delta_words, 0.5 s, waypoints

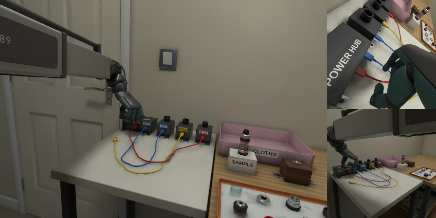R -125 245 783, -10 99 6, 91 11 -39, 12, tips 16 25 104, 17 70 105, 6 34 82, -8 30 73, -18 31 64. Base. Camera 302, 1 22 98, 100 -6 0

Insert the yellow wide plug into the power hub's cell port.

R left 43 up 14 near 80 tipnear 1 ccw 27 tipright 2 close 1t501501500i500500499m500501505r500501505l500502506 B500500500
